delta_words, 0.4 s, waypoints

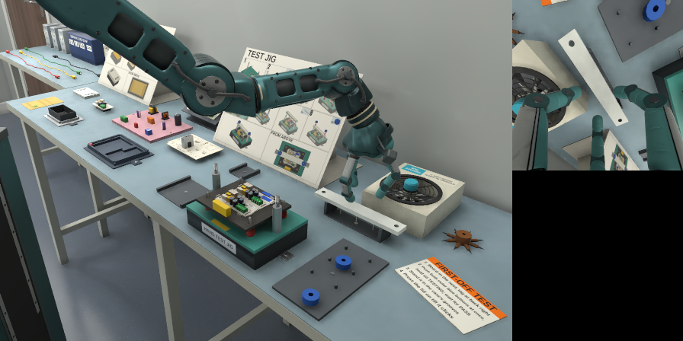R 219 480 825, -1 100 0, -96 -1 29, 57, tips 0 -37 152, 32 18 152, -32 18 152. Base. Camera 567, 0 46 89, 100 1 0

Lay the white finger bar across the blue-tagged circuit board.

R right 1 down 43 tipaway 0 open 1t500500500i500500500m500500500 B500500500
